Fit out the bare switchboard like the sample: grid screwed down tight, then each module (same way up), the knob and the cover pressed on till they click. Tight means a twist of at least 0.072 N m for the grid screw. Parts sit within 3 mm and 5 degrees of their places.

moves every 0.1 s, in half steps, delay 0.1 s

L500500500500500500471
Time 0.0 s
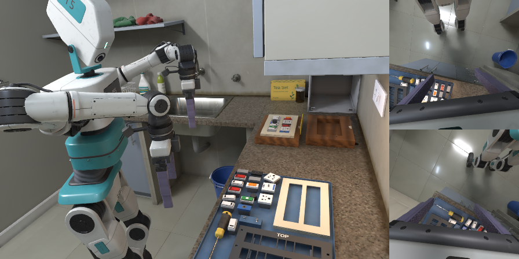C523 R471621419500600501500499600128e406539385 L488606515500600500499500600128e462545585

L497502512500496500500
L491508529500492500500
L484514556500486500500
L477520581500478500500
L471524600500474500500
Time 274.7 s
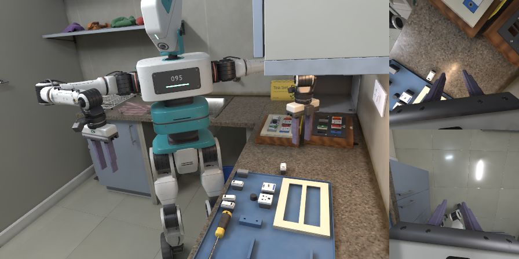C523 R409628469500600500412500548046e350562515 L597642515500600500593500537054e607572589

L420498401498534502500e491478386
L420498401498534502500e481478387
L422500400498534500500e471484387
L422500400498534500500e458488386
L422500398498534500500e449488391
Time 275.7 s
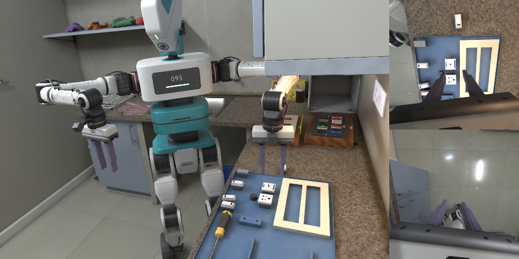C523 R409628469500600500412500548046e350562515 L553642459500600501596500472054e585566526

L483548474
L497550492496502500500
L502538498e502512500
L502520500e502504500
L500506500
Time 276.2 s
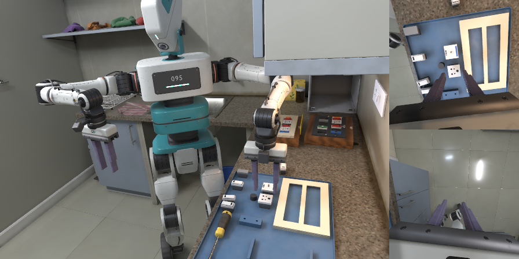C523 R409628469500600500412500548046e350562515 L547653451500600500593500463054e577572519

hold
hold
hold
L500516502
L500532502502500498500
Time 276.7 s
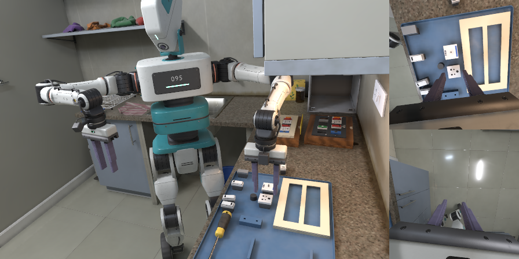C523 R409628469500600500412500548046e350562515 L547655451500600499593500463054e577573519

L502534502
L500528500
L500518500
L500510500
hold
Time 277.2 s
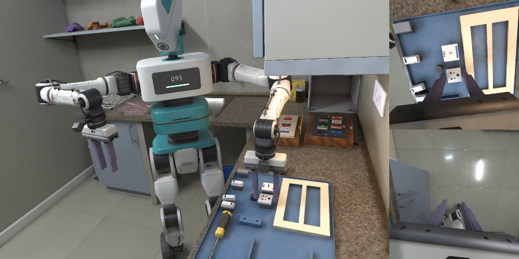C523 R409628469500600500412500548046e350562515 L547661451501600500593500463054e576576518

hold
L500500500500500500460
L500500500500500500460
L500500500500500500460
L500500500500500500460
L500500500500500500490
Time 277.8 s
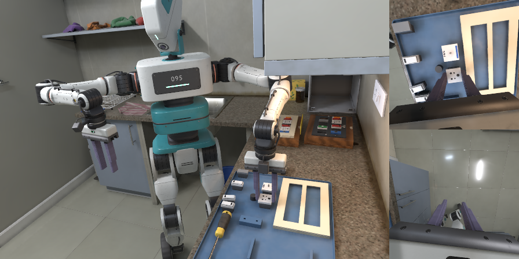C523 R409628469500600500412500548046e350562515 L547661451501600500593500463044e576576518

L500500500500500500490
L500500500500500500490
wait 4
L500480500
L500458500
Re500500500 L500432500e507462505
L502414504e509456507
L514412514e520456520
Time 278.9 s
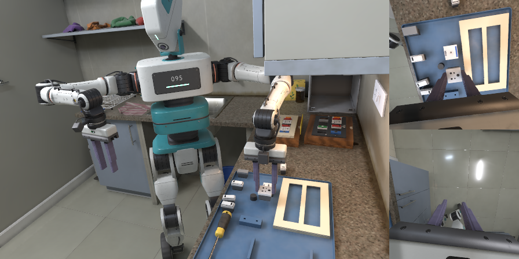C523 R409628469500600500412500548046e350562515 L547647452501600500593499463044e578569519

L530426533
L555456558500502502500
L578484579
L587498588
L587500588502502500500
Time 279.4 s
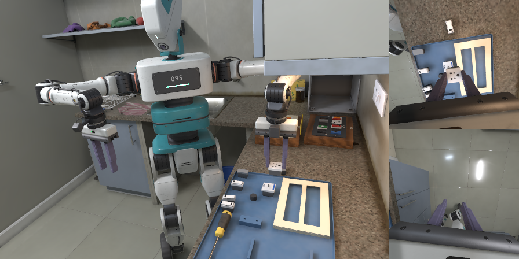C523 R409628469500600500412500548046e350562515 L561637466500600499593500462044e590564532

L587502590e551500595
L587502590
L587500588
L587500588502502500500
L585500589
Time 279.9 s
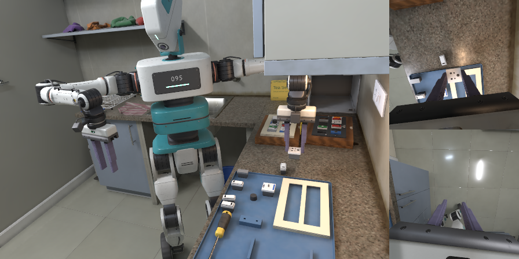C523 R409628469500600500412500548046e350562515 L586637491500600499592500461044e605567561

L587500588
L587500590502502498500
L587500588
L587500588
L587500588500500500500
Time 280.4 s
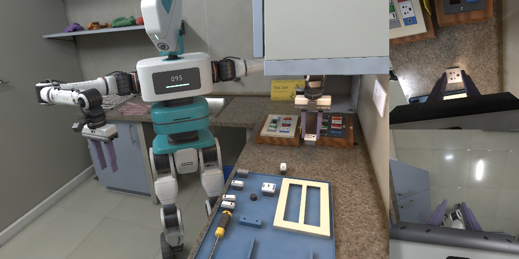C523 R409628469500600500412500548046e350562515 L610637517500600500591500459044e607572589

L587500588500502500500e482522569
L587500588e481524561
L587500588
L589500590502502498500
L587500588
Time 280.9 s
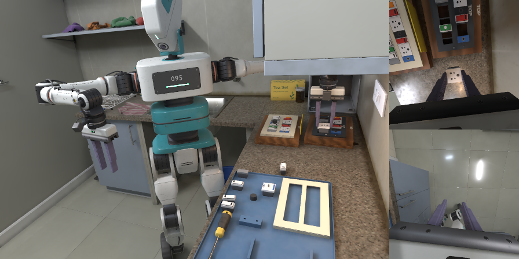C523 R409628469500600500412500548046e350562515 L634637542499600499591500458044e602578608

L587500588
L587500586e493506513
L580504579500502498500
L555524554
L529542527
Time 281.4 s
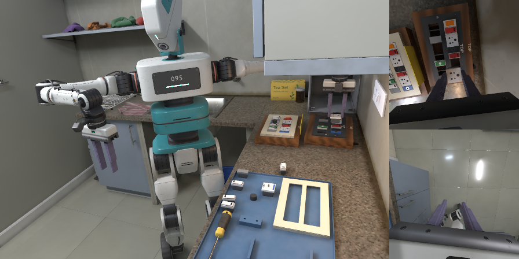C523 R409628469500600500412500548046e350562515 L656638566499600499590500457044e599579614

L511544509
L502536500
L500520498
L500506498
hold
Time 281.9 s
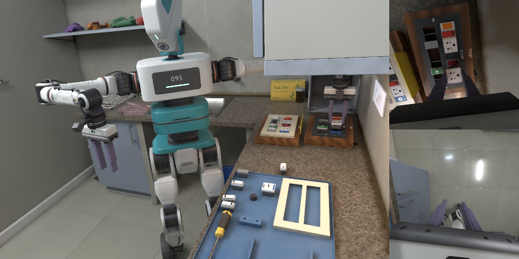C523 R409628469500600500412500548046e350562515 L659647568500600500590500457044e599579614

hold
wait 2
L500512500
L502524500
L502526500
L500520500
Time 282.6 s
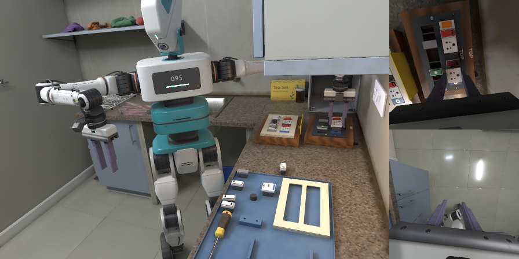C523 R409628469500600500412500548046e350562515 L659651567500600500590500457044e599579614

hold
L500502500
hold
L500500500
L500502500
L500510500
L500518500
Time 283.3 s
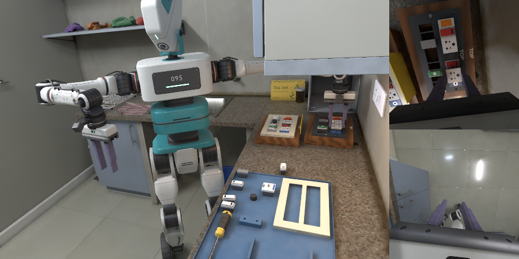C523 R409628469500600500412500548046e350562515 L659653567500600500590500457044e599579613

L500524500
L500524500
L500522500
L500528502500500500500
hold
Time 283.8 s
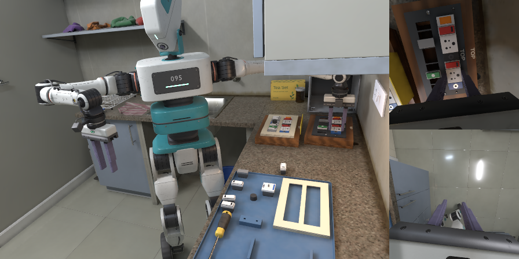C523 R409628469500600500412500548046e350562515 L659657567500600500590500457044e600579612

hold
L500514502e498508504
L500502502e497506506
L500498502e500504502
hold
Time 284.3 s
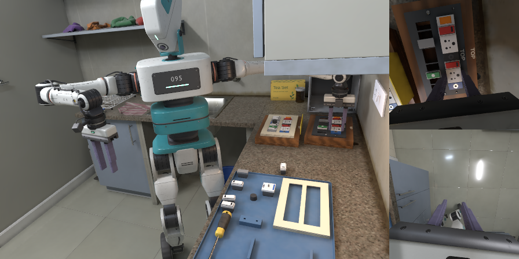C523 R409628469500600500412500548046e350563515 L659657567500600500590500457044e600580613

hold
hold
L500498500500500500510
L500498500500500500505
hold
hold
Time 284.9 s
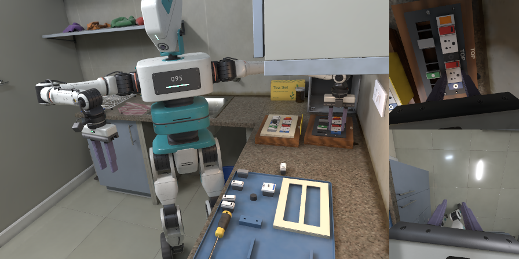C523 R409628469500600500412500548046e350562515 L659657567500600500590500457050e600580613

hold
hold
L500490500
L500470500
L494450499
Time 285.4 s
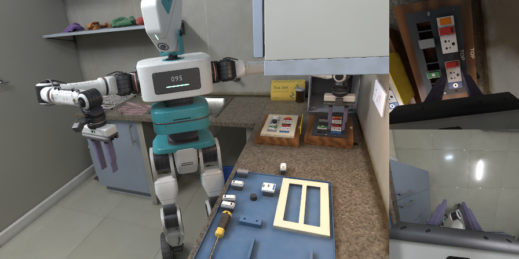C523 R409628469500600500412500548046e350562515 L659655567500600500590500457049e600580613

L485434492
L461442472500500500505
L425470448e493504513
L402492435502498502500e493508511
L393498430e498504502
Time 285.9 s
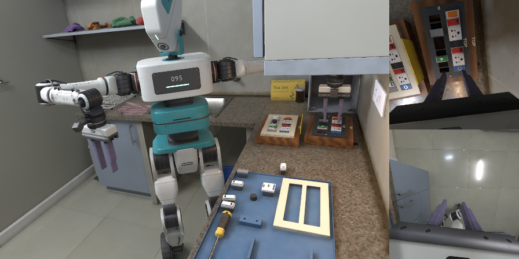C523 R409628469500600500412500548046e350562515 L647642559501600500590499457050e598579616

L391500428500498502500e503500494
L391502428e508502483
L391502426
L391502426498498502500
L391502428
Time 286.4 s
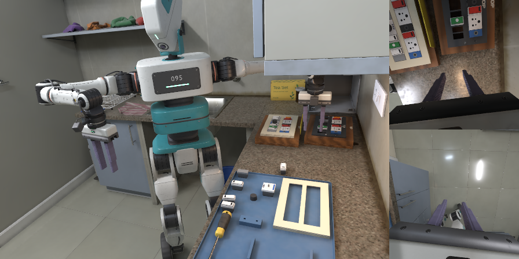C523 R409628469500600500412500548046e350562515 L617642539501600501591499459054e600579613

L391502428
L391502428
L391500426500498504500
L391500428
L393500428498498502500
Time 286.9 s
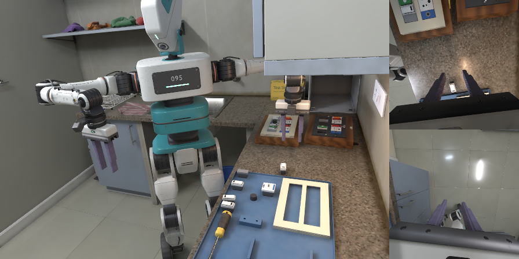C523 R409628469500600500412500548046e350562515 L587642519501600501592500460054e606574594

L393500428e499474387
L393500428e488470377
L395500428e475472374
L395500430500498502500e466478379
L395500428e454482383
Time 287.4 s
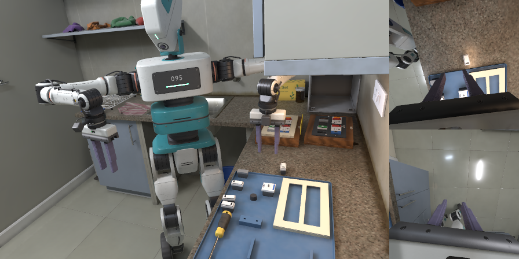C523 R409628469500600500412500548046e350562515 L557642499501600501592500461054e605566561

L393500428498498500500e442488386
L397502430498498500500e436492397
L402504435e431492409
L423518449
L458538471
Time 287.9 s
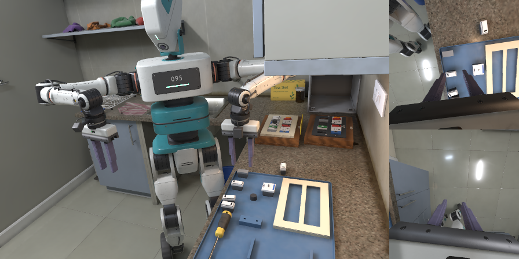C523 R409628469500600500412500548046e350562515 L529643480501600501593500463054e587563529

L484550488
L498546496
L502530500
L502512500
hold
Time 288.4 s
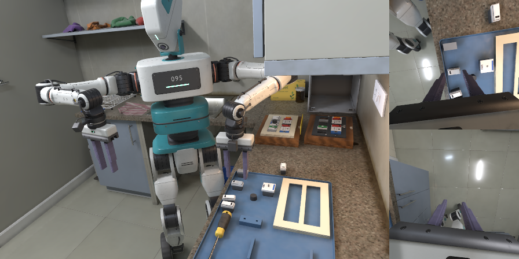C523 R409628469500600500412500548046e350562515 L526653477500600500593500463054e582568523

hold
L500500500
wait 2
L500516500
L500532498
L500534498
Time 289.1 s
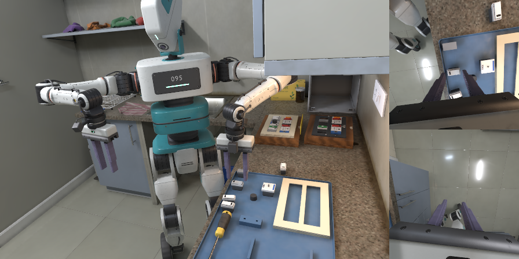C523 R409628469500600500412500548046e350562515 L526656477500600500593500463054e582569523

L500528500
L500518500
L500510500
L500504500
hold
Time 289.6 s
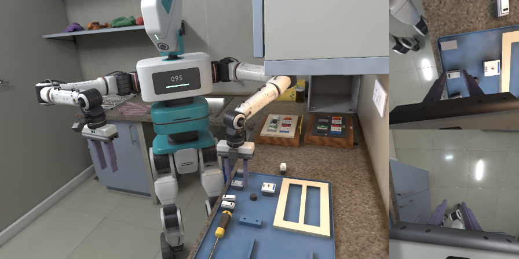C523 R409628469500600500412500548046e350562515 L526661477500600500593500462054e581572522

L500500500500500500460
L500500500500500500460
L500500500500500500460
hold
L500500500500500500460
L500500500500500500490
L500500500500500500490
L500500500500500500490
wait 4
L500480500
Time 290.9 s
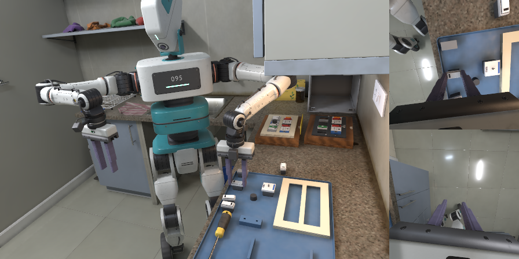C523 R409628469500600500412500548046e350562515 L526662477500600500593500462044e581572522

L500454500
L500428500e507458509
Re498496502 L502412504500498500500
L518412518500488500500
L539428538502474500500
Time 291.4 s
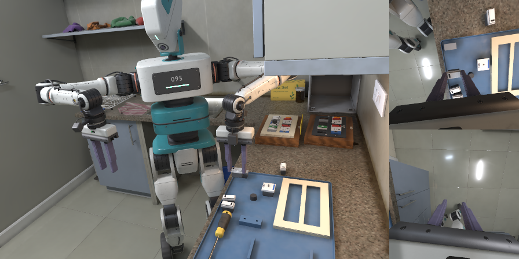C523 R409628469500600500412500548046e350562515 L526644478500600499593500464044e583564524

L566462561502458500500
L586488581502444500500
L595500590502438500500
L595502590502436500500
L595502590502436500500
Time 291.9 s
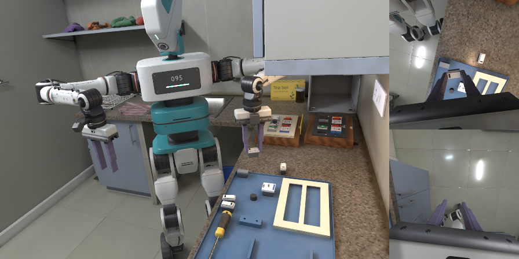C523 R409628469500600500412500548046e350562515 L547637498500600499599500511044e599562547

L595502590502438500500
L595500590502438500500
L595500588502438498500
L595502588502438498500
L597502589502436500500e473546634
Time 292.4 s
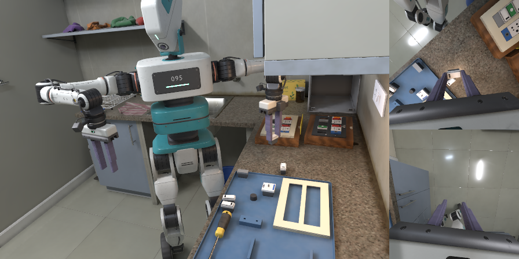C523 R409628469500600500412500548046e350562515 L573637523500600499575501566044e607572587

L597500589502436500500e462546619
L597500589502438498500e454540604
L597502589502438498500
L597502589502436500500e451504580
L599500591502436500500e456476568
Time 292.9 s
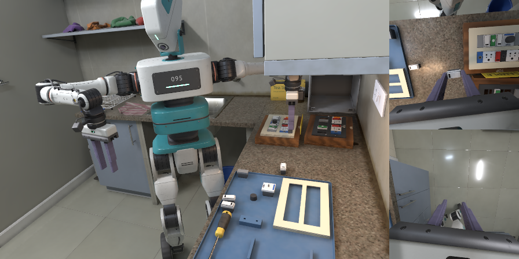C523 R409628469500600500412500548046e350562515 L599637547499600499524501597044e596583620

L601500591502438498500e458482557
L599500589502438498500e466496540
L599500589502436498500e475500527
L599500589502436498500e482500518
L597500589502438498500e491498509
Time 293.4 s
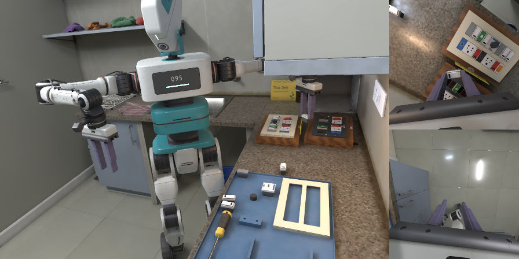C523 R409628469500600500412500548046e350562515 L626637573499600499464500593044e585581634

L597500591502438498500e498498502
L599500589502438498500
L597500587502438498500
L592504582502442498500
L567522559502458498500
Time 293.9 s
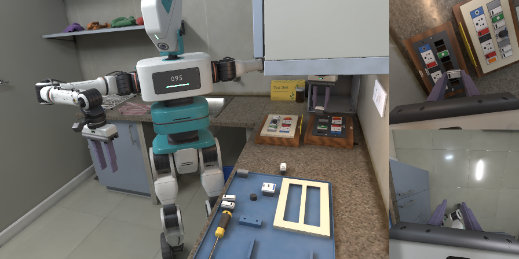C523 R409628469500600500412500548046e350562515 L651637597499600499417500556044e586580634

L538540532504478498500
L518544514502492498500
L506538503500498498500
L502522500
hold
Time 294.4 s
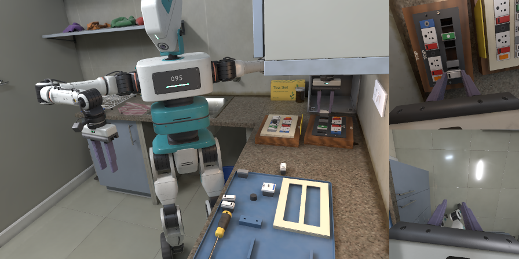C523 R409628469500600500412500548046e350562515 L659647604500600500410500543044e588581630

hold
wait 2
L500514498
L500526496502500500500
L500526498
L500520498
